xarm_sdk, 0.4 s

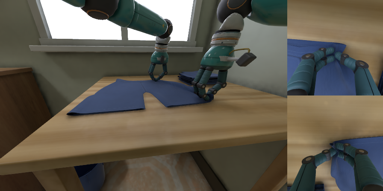R 515 -116 785, -1 5 -100, -41 91 5, 0, tips 0 -5 139, 12 8 143, -12 9 143. L 726 70 786, 19 10 -98, 40 -92 -2, 0, tips 0 8 141, 12 -10 144, -12 -8 142. Base. Head 13 23. Camera 181 21 908, 90 21 -38, 23 -97 0
right.set_servo_cartesian([515.0, -116.4, 785.0, 177.2, 0.5, -156.0])
right.set_gripper_position(0)
right.move_thumb(0.0, -5.1, 139.3)
right.move_index(11.5, 8.1, 143.1)
right.move_middle(-11.5, 9.2, 143.3)
left.set_servo_cartesian([725.5, 69.8, 785.9, -178.9, -12.2, 23.2])
left.set_gripper_position(0)
left.move_thumb(0.0, 7.8, 141.5)
left.move_index(11.5, -10.4, 144.1)
left.move_middle(-11.5, -8.0, 142.4)
base.move(0.0, 0.0, 0.0)
head.move(13.0, 22.6)

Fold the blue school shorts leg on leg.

right.set_servo_cartesian([513.1, -112.1, 784.1, 177.2, 0.5, -156.0])
right.set_gripper_position(3)
right.move_thumb(0.0, -1.7, 139.6)
right.move_index(11.5, 3.2, 142.4)
right.move_middle(-11.5, 3.0, 142.3)
left.set_servo_cartesian([723.5, 75.0, 783.0, -179.0, -12.1, 23.3])
left.set_gripper_position(28)
left.move_thumb(0.0, 7.5, 142.2)
left.move_index(11.5, -8.8, 144.0)
left.move_middle(-11.5, -9.6, 144.1)
